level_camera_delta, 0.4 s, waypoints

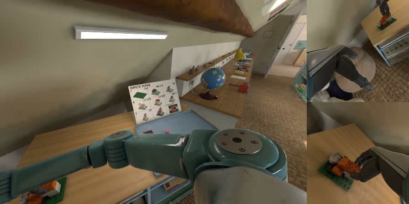R -427 498 198, -2 100 -1, -46 0 89, 25, tips 15 26 124, 23 67 125, 6 67 125. L -502 375 -254, 0 100 0, 62 0 -78, 96, tips 15 12 123, 21 -106 124, 4 -106 125. Base. Head -55 30. Camera 568, 0 51 86, 100 0 0

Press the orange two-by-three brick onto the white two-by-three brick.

R500519500500500500485t503532488i498484495m499484493 L499500500
